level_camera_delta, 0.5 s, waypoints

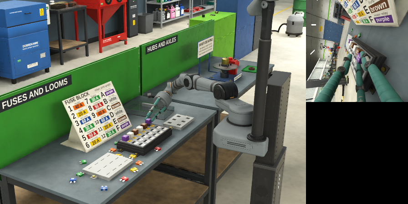R -23 965 2349, -48 34 -81, -66 47 58, 32. Base. Camera 1875, 0 35 94, 100 0 0

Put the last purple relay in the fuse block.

R500515501500500500468 B500500500
